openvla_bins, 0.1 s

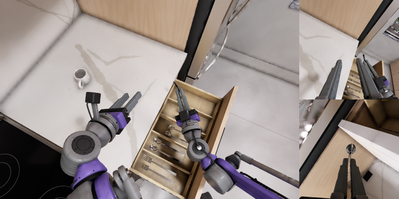R 124 -29 700, -17 -86 49, -84 38 39, 6. L -55 -10 530, 35 -50 80, 89 -8 -44, 34. Camera 949, -1 -38 -93

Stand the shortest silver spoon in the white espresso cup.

115 128 119 142 130 129 15 132 121 137 116 133 127 84
